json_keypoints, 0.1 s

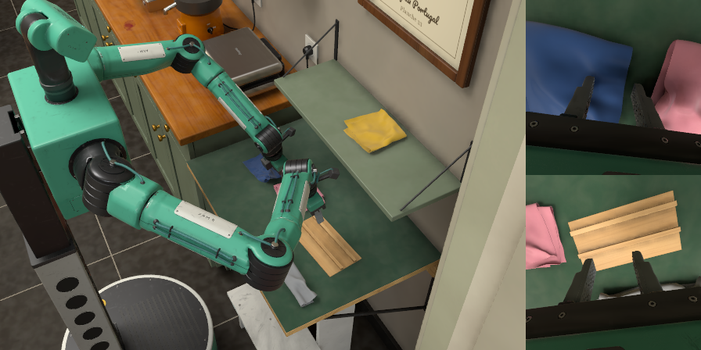R 609 -273 139, 25 0 -97, 0 -100 0, 47. L 648 34 18, 24 13 -96, 13 -99 -10, 48. Base. Camera 25 -1251 1504, 28 63 -72, 89 -45 -5
{"right": {"points": [578.7, -272.8, 255.4, 609.0, -239.1, 139.3, 608.9, -306.4, 139.3]}, "left": {"points": [619.6, 18.0, 133.1, 652.4, 0.2, 14.1, 643.8, 67.2, 21.1]}, "base": [0.0, 0.0, 0.000]}

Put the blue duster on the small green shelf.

{"right": {"points": [578.9, -273.0, 255.2, 609.1, -239.3, 139.1, 609.0, -306.6, 139.0]}, "left": {"points": [619.6, 17.6, 130.1, 652.4, -0.4, 11.1, 643.9, 66.7, 18.1]}}
